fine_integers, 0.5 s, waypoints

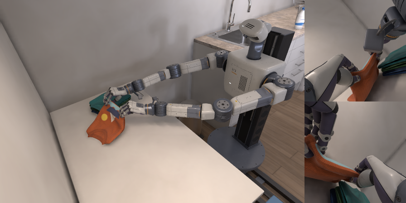R 900 -269 886, 76 -8 -64, 65 15 75, 3, tips 16 34 126, 22 52 126, 3 52 127, -13 47 122, -28 49 110. L 846 -143 880, 75 -35 -56, -51 23 -83, 4, tips 16 -34 126, 21 -53 126, 4 -53 126, -13 -48 122, -28 -49 109. Base. Camera 1008 707 1567, -31 -74 -59, -90 43 -8
90033,-26889,88584,15725,17517,6429,345,1557,3373,12586,2156,5232,12627,283,5205,12681,-1285,4686,12210,-2781,4903,10952,84630,-14304,87967,-12942,20200,-10777,361,1555,-3441,12567,2098,-5323,12649,417,-5281,12627,-1295,-4819,12216,-2784,-4932,10929,0,0,0

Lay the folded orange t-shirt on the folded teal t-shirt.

89653,-28867,89599,13039,18165,4927,0,1710,5780,11769,1970,3744,12031,402,4433,12308,-1282,4671,12204,-2773,4899,10953,84282,-16192,88249,-12822,20318,-10846,0,1746,-5822,11713,1977,-3910,12118,463,-4660,12333,-1250,-4640,12128,-2783,-4983,10925,0,0,5
